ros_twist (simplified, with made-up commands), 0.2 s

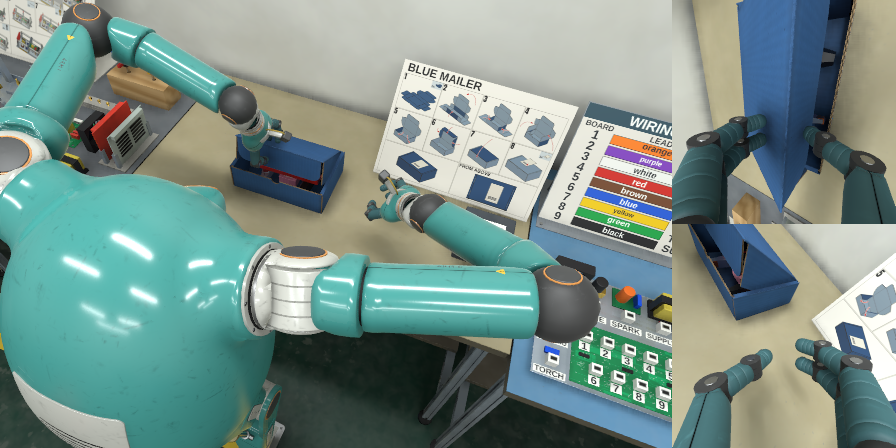R 433 -256 932, 56 49 -67, 81 -48 33, 25, tips 0 -21 146, 12 20 146, -12 20 146. L 469 40 937, 45 1 -89, -89 -2 -45, 39, tips 0 29 144, 12 -27 146, -12 -27 146. Base. Camera -243 -363 1734, 57 17 -80, 36 -93 5

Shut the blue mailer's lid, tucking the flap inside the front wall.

right_twist: {linear: {x: 0.000, y: 0.000, z: 0.000}, angular: {x: 0.00, y: 0.00, z: 0.00}}
right_gripper: {position: 0.025}
right_thumb: {thumb_x: 0.000, thumb_y: 0.000, thumb_z: 0.000}
right_index: {index_x: 0.000, index_y: 0.000, index_z: 0.000}
right_middle: {middle_x: 0.000, middle_y: 0.000, middle_z: 0.000}
left_twist: {linear: {x: -0.017, y: -0.003, z: -0.030}, angular: {x: -0.02, y: -0.08, z: -0.01}}
left_gripper: {position: 0.024}
left_thumb: {thumb_x: 0.000, thumb_y: -0.014, thumb_z: -0.001}
left_index: {index_x: 0.000, index_y: 0.014, index_z: 0.000}
left_middle: {middle_x: 0.000, middle_y: 0.013, middle_z: -0.001}
cmd_vel: {linear: {x: 0.000, y: 0.000}, angular: {z: 0.00}}
